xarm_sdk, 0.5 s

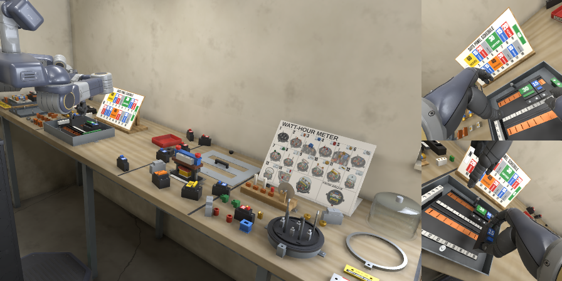R 399 221 140, 1 1 -100, 100 -1 1, 39, tips 15 17 124, 24 71 125, 6 71 125, -10 43 56, -22 42 51. L 502 329 193, 0 0 -100, -100 0 0, 80, tips 15 1 124, 24 -94 126, 6 -94 126, -10 -40 66, -22 -39 60. Base. Camera -471 -1333 658, 76 56 -34, 62 -78 9
right.set_servo_cartesian([399.1, 220.9, 139.8, 179.7, -0.5, 89.2])
right.set_gripper_position(343)
right.move_thumb(15.2, 17.1, 124.4)
right.move_index(23.8, 70.6, 125.5)
right.move_middle(6.2, 70.9, 125.2)
right.move_ring(-10.0, 42.9, 55.9)
right.move_little(-22.0, 42.2, 50.8)
left.set_servo_cartesian([502.5, 329.4, 193.4, 180.0, 0.2, -89.7])
left.set_gripper_position(712)
left.move_thumb(15.0, 1.1, 124.3)
left.move_index(24.1, -94.4, 125.6)
left.move_middle(6.4, -94.1, 125.5)
left.move_ring(-9.6, -40.2, 65.8)
left.move_little(-21.7, -38.9, 59.7)
base.move(0.0, 0.0, 0.0)

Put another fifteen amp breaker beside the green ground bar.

right.set_servo_cartesian([401.8, 221.6, 104.4, 179.5, -0.8, 88.7])
right.set_gripper_position(211)
right.move_thumb(16.1, 37.6, 120.6)
right.move_index(22.7, 59.9, 123.2)
right.move_middle(5.5, 60.4, 122.0)
right.move_ring(-10.1, 43.1, 55.8)
right.move_little(-21.7, 42.3, 50.7)
left.set_servo_cartesian([502.6, 329.4, 193.4, 180.0, 0.1, -89.7])
left.set_gripper_position(708)
left.move_thumb(15.1, 1.3, 124.3)
left.move_index(24.1, -94.7, 125.6)
left.move_middle(6.3, -94.3, 125.6)
left.move_ring(-9.6, -40.2, 66.0)
left.move_little(-21.5, -38.8, 59.7)
base.move(0.0, 0.1, 0.0)
